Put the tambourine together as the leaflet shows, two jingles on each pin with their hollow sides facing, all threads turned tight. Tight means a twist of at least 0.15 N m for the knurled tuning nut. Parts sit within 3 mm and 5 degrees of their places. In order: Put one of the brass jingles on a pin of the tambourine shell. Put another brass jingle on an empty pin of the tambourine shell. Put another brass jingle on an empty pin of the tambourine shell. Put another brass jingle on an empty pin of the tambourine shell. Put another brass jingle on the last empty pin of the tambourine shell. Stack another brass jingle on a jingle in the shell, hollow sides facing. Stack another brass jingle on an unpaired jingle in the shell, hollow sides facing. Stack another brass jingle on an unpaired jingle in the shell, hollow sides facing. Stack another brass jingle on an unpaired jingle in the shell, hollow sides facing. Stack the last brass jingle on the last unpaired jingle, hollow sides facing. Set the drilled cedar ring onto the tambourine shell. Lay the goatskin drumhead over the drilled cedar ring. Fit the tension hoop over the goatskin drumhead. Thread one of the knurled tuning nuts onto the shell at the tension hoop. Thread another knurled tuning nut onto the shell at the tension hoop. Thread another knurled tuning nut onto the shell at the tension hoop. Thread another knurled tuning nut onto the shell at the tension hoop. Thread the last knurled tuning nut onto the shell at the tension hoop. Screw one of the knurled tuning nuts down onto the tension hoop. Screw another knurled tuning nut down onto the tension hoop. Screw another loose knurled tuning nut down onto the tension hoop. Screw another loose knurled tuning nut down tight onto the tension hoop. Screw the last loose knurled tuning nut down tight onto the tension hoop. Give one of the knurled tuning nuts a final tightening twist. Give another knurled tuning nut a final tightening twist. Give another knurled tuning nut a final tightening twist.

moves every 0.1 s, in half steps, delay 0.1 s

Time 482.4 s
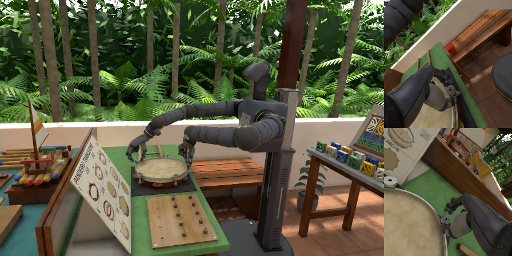C514 R433624558496600498409495459034t515522625i524571625m506571625r490540566l478539559e497575641 L500624555499600504532505405035t515478624i524429626m506429625r490460566l479461559e554560468

R498500502500458500500 L500498502502460500500e510476496
R498500500500476500500 L500500500500476500500
L500500500
hold
hold
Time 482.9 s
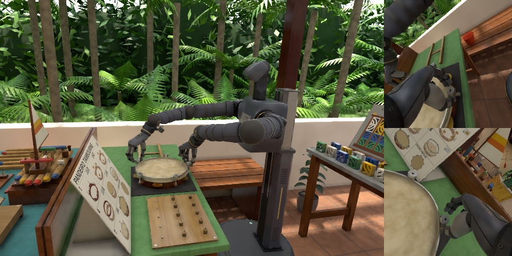C514 R432624558496600497423495437034t515522625i524571625m506571625r490540566l478539559e497576643 L500624555497600505556505417034t515478624i524429626m506429625r490460566l479461560e555556467

hold
R504502502t500506500i500497501m500495500 L502500500t500495500i500506500m500504500
R506502504t500513500i500490501m500488500 Lt500488500i500513500m500511500
Rt500512500i500488500m500487500 Lt500488500i500513500m500511500
Rt500503499i500498499m500499499 Lt500493500i500507499m500507500
Rt501511496i499497498m499497497r500500499l501500499 L500500500t501498499m499500500
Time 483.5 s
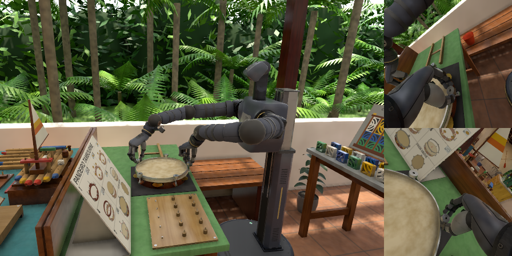C514 R433624559496600497422495437018t515530625i524563626m507563626r490540566l478539559e497577644 L501624555497600505556505417018t515472625i524438626m506438625r490460566l479461560e555556467

Rt503521491i498492496m499492494r500500497l501500497 Lt502487496i498507498m500504498r500500499l500500499
Rt503527489i498488496m499489495 Lt503476492i497512496m500509496r500500497l500500497
Ri498488496m500489495r500500497l501500497 L500500500500502500500t502477493m500509496
R500498500500512502500t503526489i498486495m500488495r500500497e498488498 L500500500500512500500i498512496r500500497l501500497
R500498500500526502500l500500498 L500500500500526500500t502479493r500500497
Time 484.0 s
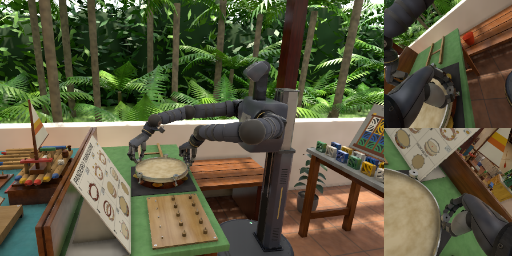C514 R433624559497600497422495437016t514532623i524563625m506562624r490540563l479539556e497577644 L501624555497600505555505417016t515470625i524439626m506439625r490460563l479461557e555557467

R500498500500540500500t504526490r500500497l500500498 L500500500500540500500r500500497l501499498
R498498500500550500500l500500498 L500500500500548500500t501477492i498514495m499509496r500500497l500500498
R498498500500552500500t507526490r500501497l500501498 L502500500500552500500t499475490i497515494m499510495r500500497l500500498
R498498502500554500500t509527489i497489496m499487494 L502500500500554500500t498474490i497516494m500510495l500500498
R498498502500552500500 L502500502500554500500t496475490r500499498l500499498e469518521
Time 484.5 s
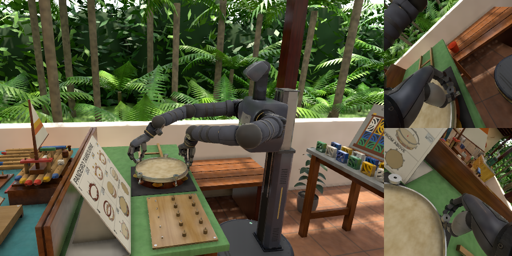C514 R433624558495600498405495469015t509532623i524561624m507563625r491540558l479540553e497574639 L501624555499600505522505403015t519469624i524439626m505440625r490460559l479460554e553561469

R498498500500550500500t512527489i498490497r499501499l500501499 L500498502500550500500t495474490l500499498
R500498500502546500500e510490448 L500498502500544502500
R500498500502538500500t514527489m499486494r499501499l500501499 L500498502502538502500t492474490r499499499l500499499
R500498500500522500500 L500498500500522500500
Rt515527489r500502499 L500498502500508500500t489475490i497514495r500498499
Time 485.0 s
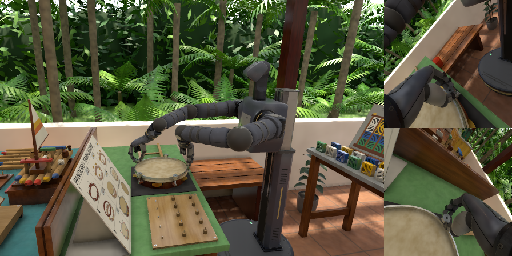C514 R433624559495600501401495514015t508532623i524560625m506564625r490542557l478541551e500573626 L501624555501600506477506403013t522468624i525440626m505440624r490459557l478459551e545566474

hold
Rt515528489i497490496m499484493 Lt488476490i497513495r500498499
hold
Rt506526489 Lt487477490i497512495m501509496
hold
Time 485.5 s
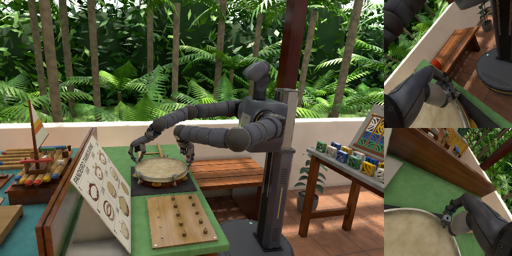C514 R433624559495600501401495515014t518533624i523560624m506564625r490543556l478542551e500573626 L501624555501600506476506403013t522468624i525441626m505440624r490457556l478458551e545566474

Rt503518493i499493497m500488495 Lt491483494i498508497m500507497
Rt501505499i500498500m500496499 Lt497495499i499502499m500502499
Rt500499500i500501500m500501500 Lt501500500i500499500m500499500
Rt501498500i500502500m500502500 Lt501502500i500498500m500498500
Rt501497500i500503500m500503500 Lt500503500i500497500m500497500
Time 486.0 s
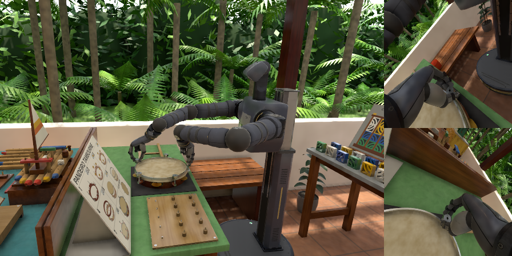C514 R433624559495600500401495515017t517532624i523561625m506565626r490543556l478542551e500573626 L501624555501600506476506403016t522470625i525439626m505439625r490457556l478458551e545566474

Rt500495500i500504500m500504500 Lt499504500i500495500m500496500r500500501
Rt499492500i500508500m500506499r500500503l501498503 Lt495509500i499490500m500491500r500501502l500500503
Rt498494500m500503499r500499504l501498506 Lt494505500i499492500r500502506l500501503
Ri500504501m501501500r500498507 Lm501496501r500501504l501502506
Rr500499504l500500502 Lt497500500r500502506l500501503
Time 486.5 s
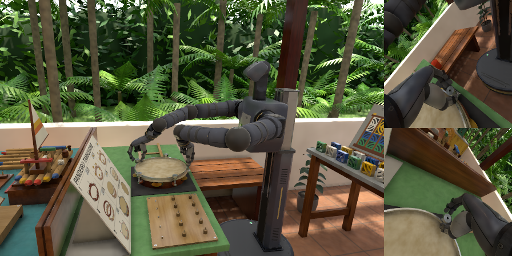C514 R433624559495600500401495515032t516524624i523570625m506572625r490542560l479539555e500573626 L501624555501600506476506403034t518478625i524429626m505429625r490458560l478459554e545566474

Ri500501500l500500502 Lm501500500r500501505l500500503
Rt499499501r500500502 Lr500501503l500500502
R500500500500498500500l500500502 L500500500500498500500r500500502
R500500500500488500500r500500502l500500502 L500500500500486500500
R500500502500472500500r500499501 L502500500500470500500l501501501
